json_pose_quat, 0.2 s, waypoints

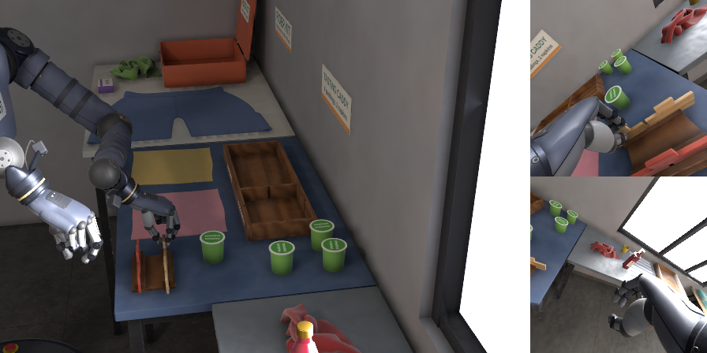R 479 -397 256, 0 0 -100, 100 0 0, 21, tips 15 28 124, 24 64 125, 6 64 125, -10 40 66, -22 39 59. L 523 -23 62, 9 3 -100, -94 -32 -10, 1, tips 15 -38 125, 26 -53 126, 6 -54 125, -10 -40 61, -21 -40 55. Base. Camera 990 -1451 960, -13 89 -44, 99 15 -1
{"right": {"position": [0.479, -0.397, 0.256], "rotation": [0.001, 0.707, 0.707, 0.002], "gripper": 0.021, "thumb": [0.015, 0.028, 0.124], "index": [0.024, 0.064, 0.125], "middle": [0.006, 0.064, 0.125], "ring": [-0.010, 0.040, 0.066], "little": [-0.022, 0.039, 0.059]}, "left": {"position": [0.523, -0.023, 0.062], "rotation": [0.039, -0.810, 0.584, -0.029], "gripper": 0.001, "thumb": [0.015, -0.038, 0.125], "index": [0.026, -0.053, 0.126], "middle": [0.006, -0.054, 0.125], "ring": [-0.010, -0.040, 0.061], "little": [-0.021, -0.040, 0.055]}, "base": [0.000, 0.000, 0.000]}

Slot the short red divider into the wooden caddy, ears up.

{"right": {"middle": [0.006, 0.065, 0.125], "little": [-0.021, 0.039, 0.059]}, "left": {"rotation": [0.039, -0.810, 0.585, -0.029], "gripper": 0.000, "thumb": [0.017, -0.060, 0.116], "index": [0.021, -0.042, 0.122], "middle": [0.006, -0.047, 0.121], "ring": [-0.010, -0.040, 0.059], "little": [-0.021, -0.040, 0.053]}}
